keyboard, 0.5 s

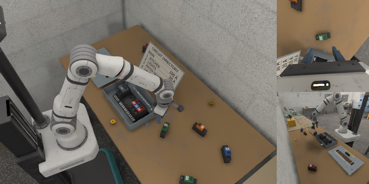R 98 1026 640, -1 100 1, -50 0 -87, 64. Base. Camera 2019, -2 79 61, 100 2 0

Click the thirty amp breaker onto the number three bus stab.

> d16 f25 s14 q3
